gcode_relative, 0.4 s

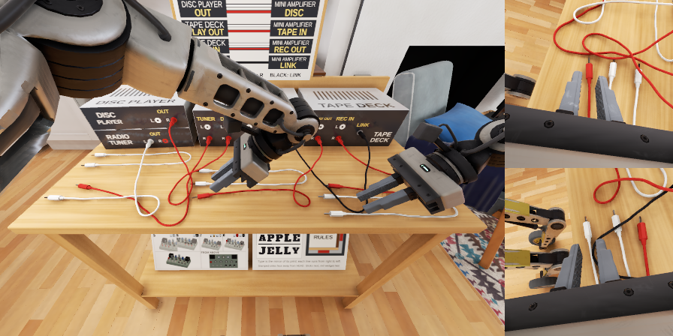R 360 -239 46, 1 74 -67, 100 -1 0, 20. L 413 70 55, -3 74 -67, 100 4 -1, 20. Base. Head -1 41. Camera 124 -2 344, 75 -1 -66, -2 -100 0

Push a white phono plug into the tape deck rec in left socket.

T2 G91 G1 X0.1 Y-8.6 Z-7.2 A0.1 B-0.1 C0.3 S19.7
